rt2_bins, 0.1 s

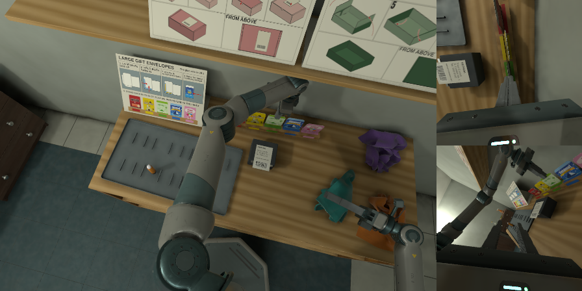R 550 29 261, -23 97 -10, 34 -2 -94, 40. L 749 383 132, -1 2 -100, 83 55 0, 0. Base. Camera 170 226 1131, 26 24 -93, 69 -72 1

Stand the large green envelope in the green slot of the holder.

0 128 128 128 128 128 128 174 129 129 127 128 129 128 255 128 128 128
